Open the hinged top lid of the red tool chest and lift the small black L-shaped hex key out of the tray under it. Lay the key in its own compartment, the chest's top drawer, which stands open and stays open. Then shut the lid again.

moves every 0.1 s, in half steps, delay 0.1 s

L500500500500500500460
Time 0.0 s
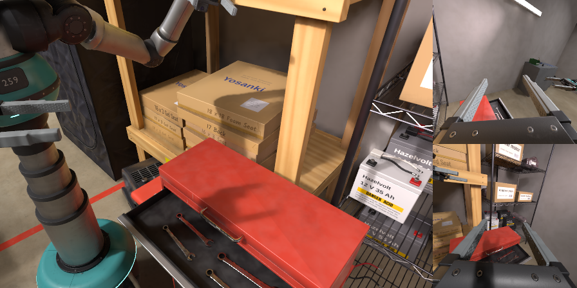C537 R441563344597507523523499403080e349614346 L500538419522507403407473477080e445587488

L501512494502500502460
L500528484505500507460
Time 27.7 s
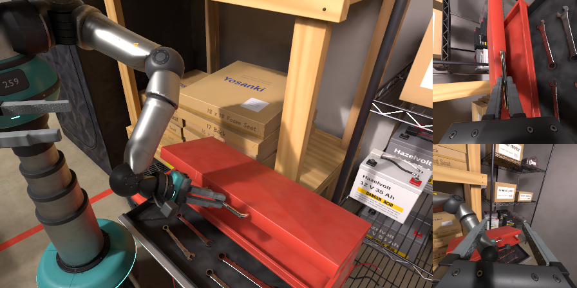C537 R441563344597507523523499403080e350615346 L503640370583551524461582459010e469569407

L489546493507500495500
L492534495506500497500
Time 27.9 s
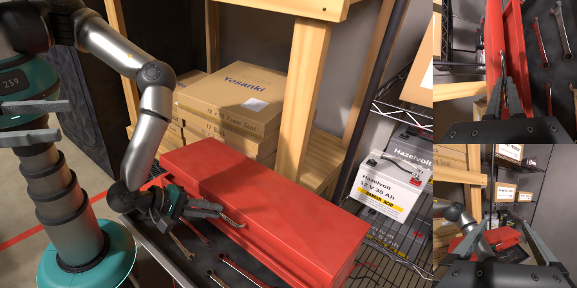C537 R441563344597507523523499403080e350615346 L502647368584547525464585462010e464575403

L494526497
L496518500504500500500
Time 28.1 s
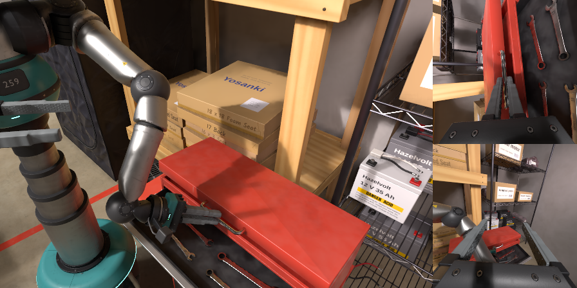C537 R441563344597507523523499403080e350615346 L501651368585545526465586464010e461579401

L496514500504500500500
L496510500
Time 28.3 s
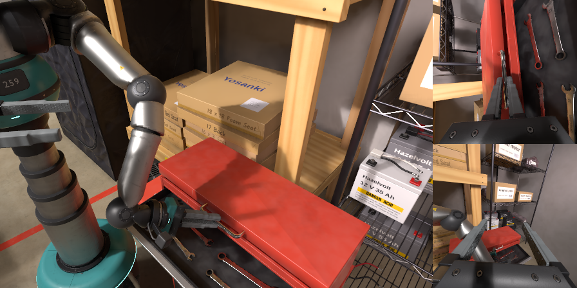C537 R441563344597507523523499403080e350615346 L501653367586544526466587464009e459581400

L496508500502500500500
L498506500502500500500
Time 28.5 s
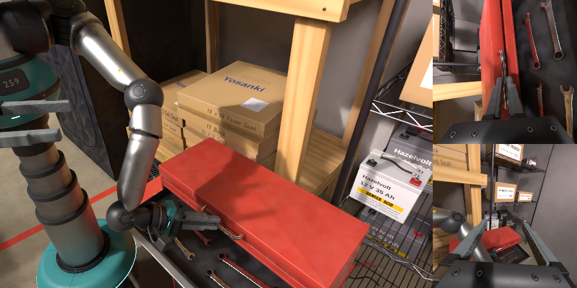C537 R441563344597507523523499403080e350615346 L501655367586544527466587465009e457583399

L498506500502500500500
L498504502502500500500
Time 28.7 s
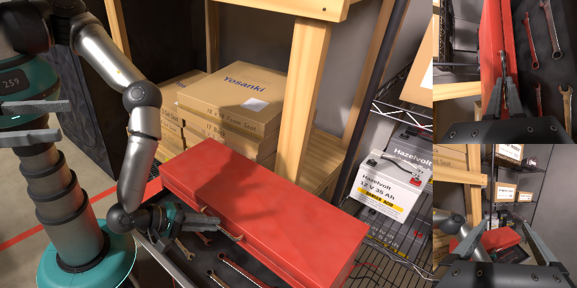C537 R441563344597507523523499403080e350615346 L500656367586543527467588465009e456584399

L498504502502500500500
hold
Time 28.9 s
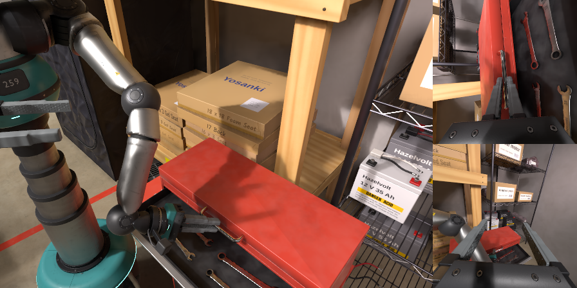C537 R441563344597507523523499403080e350615346 L500657367586543527467588466009e455584399

hold
hold
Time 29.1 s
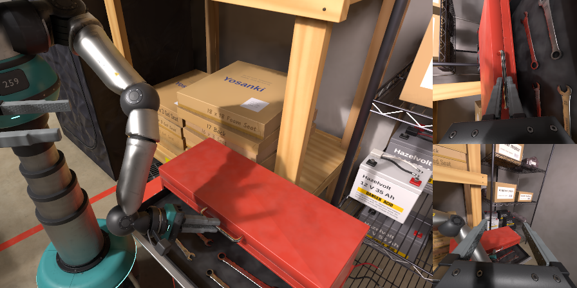C537 R441563344597507523523499403080e350615346 L500657367587542527468588466009e455585398

L500500500500500500500
hold
hold
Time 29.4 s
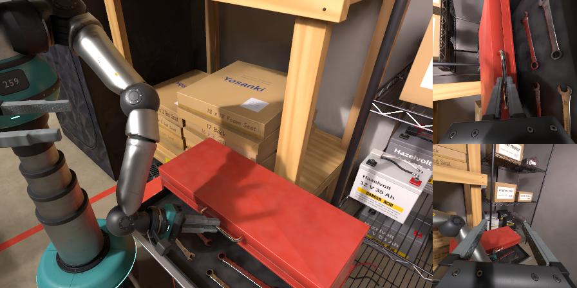C537 R441563344597507523523499403080e350615346 L500657367587542527468588466009e455585398

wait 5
L500500500500500500520
hold
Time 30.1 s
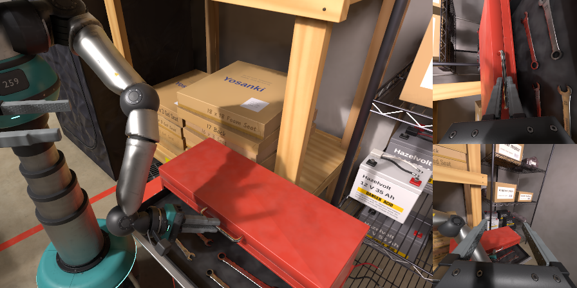C537 R441563344597507523523499403080e350615346 L500657367587542527468588466009e455585398

hold
hold
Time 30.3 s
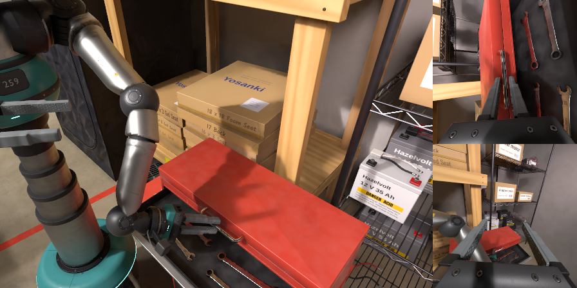C537 R441563344597507523523499403080e350615346 L500657367587542527468588466023e455585398

L498498500
L484492496502500502500
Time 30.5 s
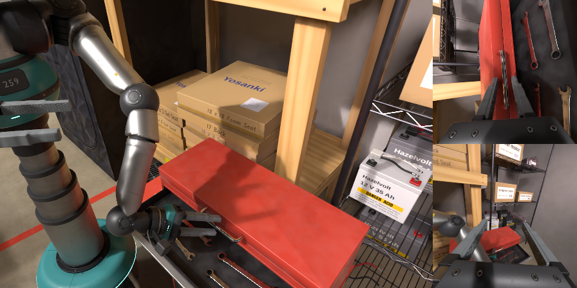C537 R441563344597507523523499403080e350615346 L500657367587542527468588466029e455585398

L469484491
L455472486
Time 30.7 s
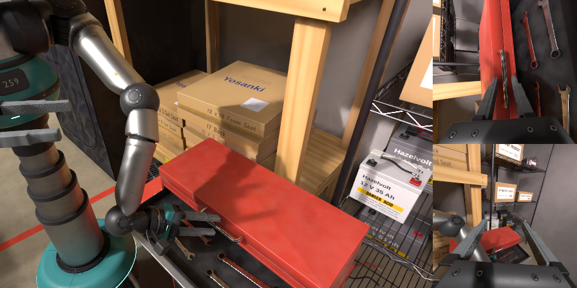C537 R441563344597507523523499403080e350615346 L499656367586542527467588466029e455584398

L447462483
L445450483e500466476
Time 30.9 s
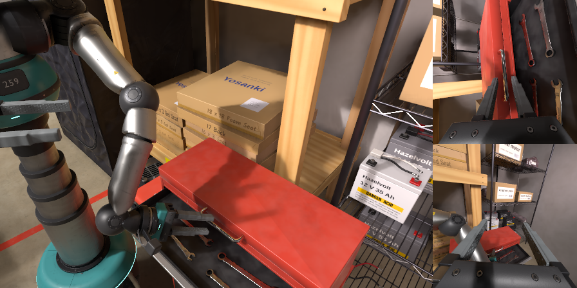C537 R441563344597507523523499403080e350615346 L494654365586543527467588466029e455583397

L449442485e502458474
L457444488e502460478
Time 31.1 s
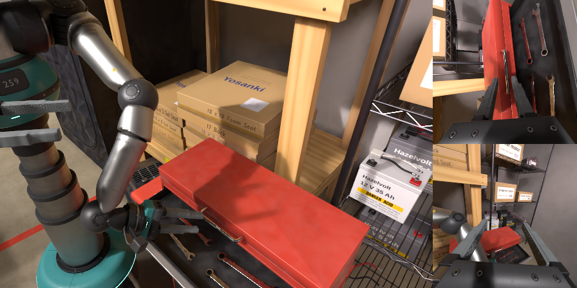C537 R441563344597507523523499403080e350615346 L488648363586543527467588466029e455580395

L463452488e496462476
L473464491e496472482
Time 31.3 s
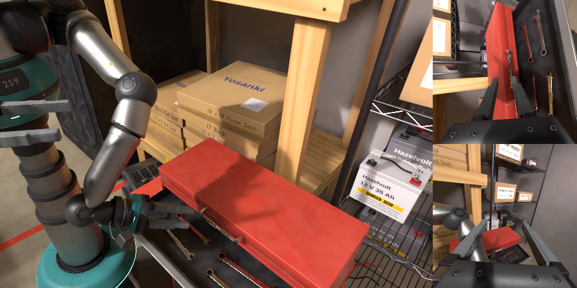C537 R441563344597507523523499403080e350615346 L483642362586543527467588466029e456575392

L482476494e497484490
L490488497
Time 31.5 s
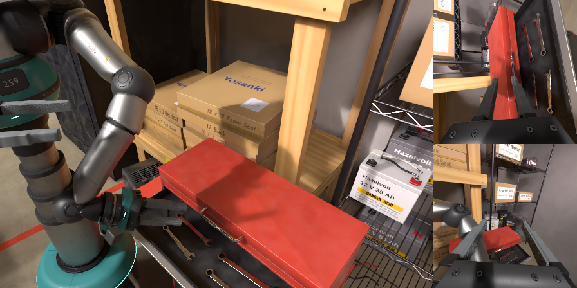C537 R441563344597507523523499403080e350615346 L480638361586543527467588466029e455572390

hold
hold
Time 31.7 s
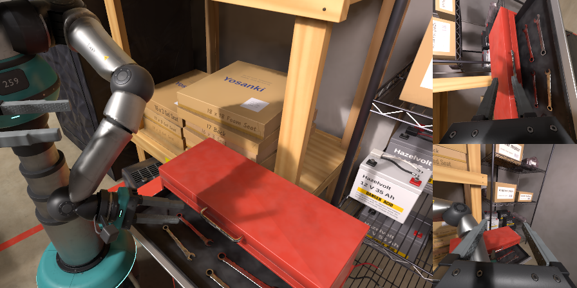C537 R441563344597507523523499403080e350615346 L479636360586543527467588466029e455571390

hold
hold
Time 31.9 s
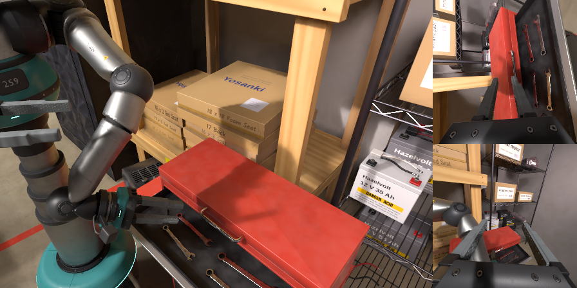C537 R441563344597507523523499403080e350615346 L479636360586543527467588466029e455571390

hold
hold
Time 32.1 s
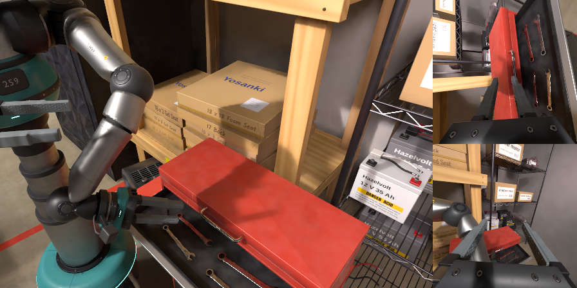C537 R441563344597507523523499403080e350615346 L479636360586543527467588466029e455571390

hold
hold
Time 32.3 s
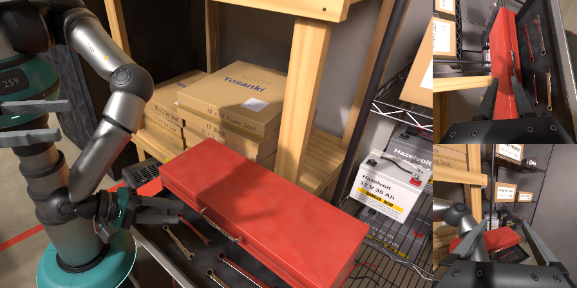C537 R441563344597507523523499403080e350615346 L479636360586543527467588466029e455571390

hold
hold
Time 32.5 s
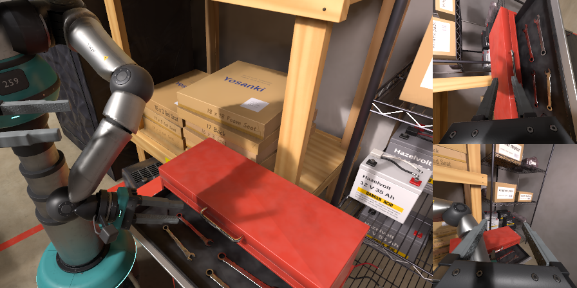C537 R441563344597507523523499403080e350615346 L479636360586543527467588466029e455571390

done
